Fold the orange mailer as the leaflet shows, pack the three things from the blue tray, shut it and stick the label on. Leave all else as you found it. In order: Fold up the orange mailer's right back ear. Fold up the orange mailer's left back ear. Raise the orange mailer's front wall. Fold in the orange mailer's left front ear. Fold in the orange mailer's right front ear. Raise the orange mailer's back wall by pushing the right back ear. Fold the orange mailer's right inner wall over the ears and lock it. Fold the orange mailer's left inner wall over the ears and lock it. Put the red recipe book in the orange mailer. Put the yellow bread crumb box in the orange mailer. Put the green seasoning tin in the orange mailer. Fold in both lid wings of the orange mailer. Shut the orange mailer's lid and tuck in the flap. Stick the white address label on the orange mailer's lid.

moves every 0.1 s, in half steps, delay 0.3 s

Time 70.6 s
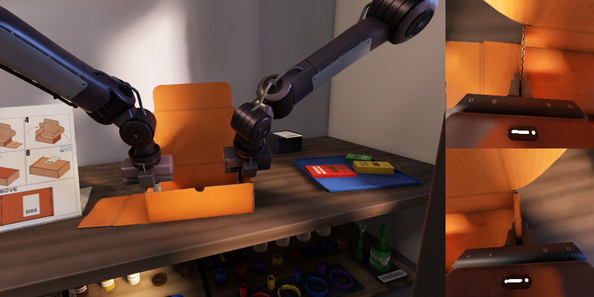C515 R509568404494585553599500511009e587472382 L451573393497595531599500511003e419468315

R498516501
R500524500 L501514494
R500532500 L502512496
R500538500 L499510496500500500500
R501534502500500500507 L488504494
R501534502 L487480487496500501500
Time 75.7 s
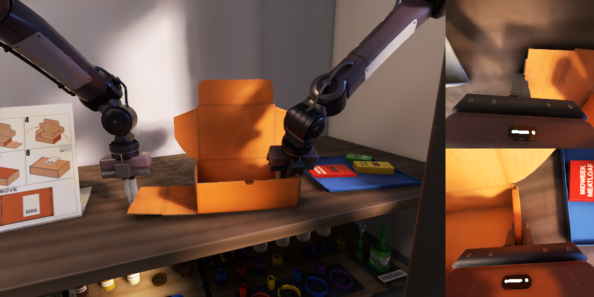C515 R536571407491586550599504510009e607461385 L437572392499600500599501511000e425466329

L532444503
L535442503503500498500
L541442504513500490500
L544442504522500483500
L545450503528498481500
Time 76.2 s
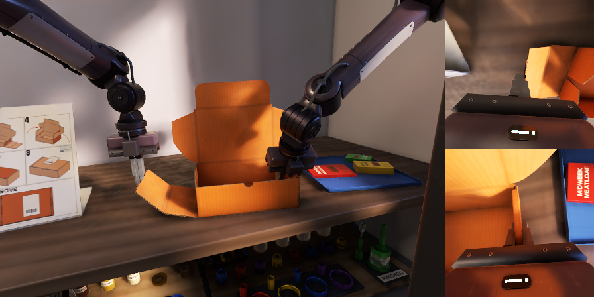C515 R536571407495586550600500510009e605462384 L444559393500600501599500511000e421462328

L547456502530496480500
R500510500 L551466504528496481500
L553472507528496484520
L558480506529494488500
L559486508527494492540
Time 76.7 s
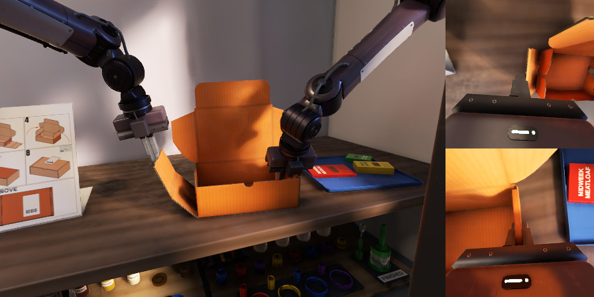C515 R536571407494586550599500511009e605462384 L456545394515596524598482511000e413460315

L557494509524494492500
L551502511524494489540e507514482
L541508511520494487535
L533514510515494486531
L532522508509498485500
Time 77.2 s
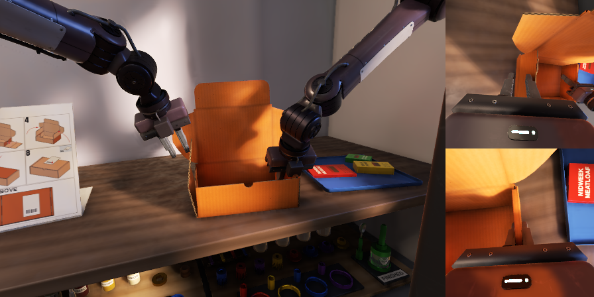C515 R536571407495586550599500510009e605462384 L471542397522585548595470510032e412463304

L529528508505500484500
L520532510504500482500
L515534509502500483500
L509534511500500490500
L509532511499500498492
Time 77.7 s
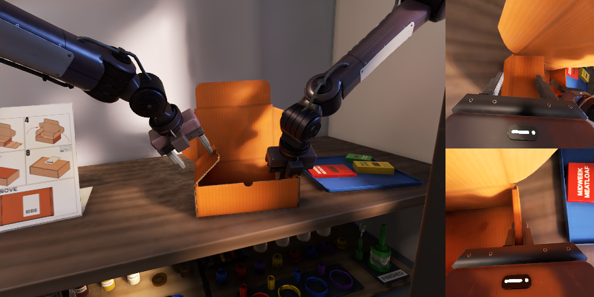C515 R536571407495586550600500510009e606462384 L480548399532576557589456509070e415467302

L511526507499498511500
L510520503498498524483
L508516501497500532500
L503514500495500536481
L506512498495500536500e520508533
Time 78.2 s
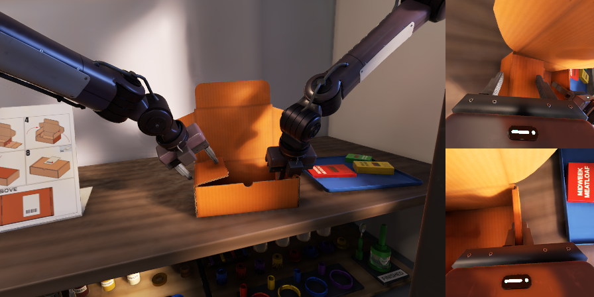C515 R536571407495586550600500510009e606462384 L483556402532575557589455509070e420472304

L509510498496502534493
L506512498496502534500
L506516498496502531492
L503524498497502520500
L503534498498502504493
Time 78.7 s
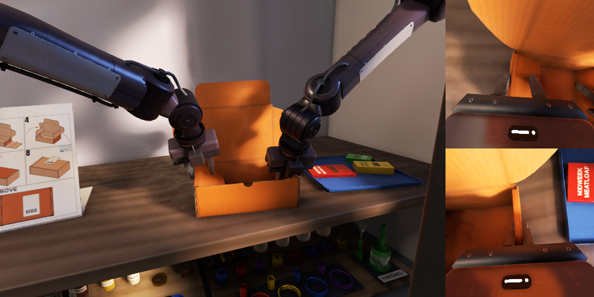C515 R536571407496586550600500509009e605462384 L482559402504584554599488511041e424474311

L502542496
L505544496500500497497
L502536496499500498500
L502526496
L502516496
